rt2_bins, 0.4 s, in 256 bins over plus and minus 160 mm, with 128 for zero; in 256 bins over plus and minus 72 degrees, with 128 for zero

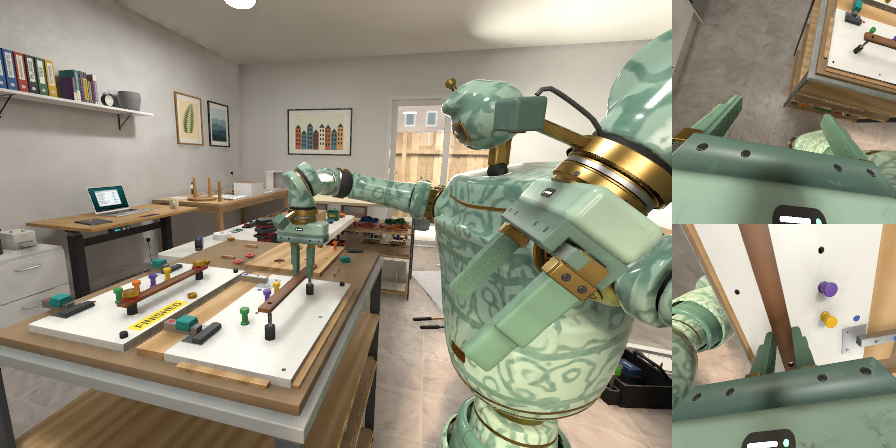R 495 -132 113, 0 0 -100, 92 -39 0, 23. L 369 372 254, 54 -22 -81, -38 -92 -1, 110. Base. Camera 520 610 376, -13 -97 -20, -99 13 2

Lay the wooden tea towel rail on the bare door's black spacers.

0 128 128 119 128 128 128 255 128 128 128 128 128 128 0 128 128 128
